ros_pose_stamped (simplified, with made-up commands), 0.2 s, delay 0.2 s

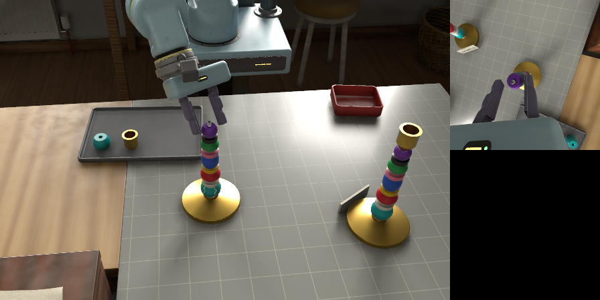R 716 -75 188, 54 28 -79, 45 -89 0, 37. Camera 1293 -91 656, -74 8 -67, 10 100 0
pose: {position: {x: 0.7164, y: -0.0752, z: 0.1880}, orientation: {x: -0.920, y: -0.221, z: -0.314, w: 0.077}}
gripper: {position: 0.0371}

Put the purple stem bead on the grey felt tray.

pose: {position: {x: 0.7184, y: -0.0712, z: 0.1840}, orientation: {x: -0.920, y: -0.221, z: -0.315, w: 0.077}}
